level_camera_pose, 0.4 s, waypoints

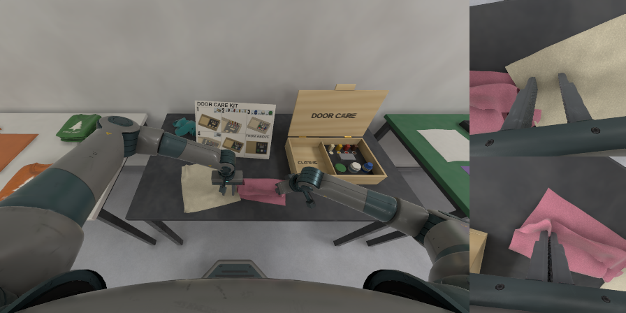R 212 740 368, -17 94 31, -95 -8 -29, 2. L -32 756 364, 0 100 0, -100 0 0, 36. Base. Head 0 52. Camera 772, 0 79 61, 100 0 0
R553685342483594531405492471002 L492689341500600500400500500036 B500500500 E500500

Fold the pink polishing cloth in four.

R553685342483594531405492472000 L492690337
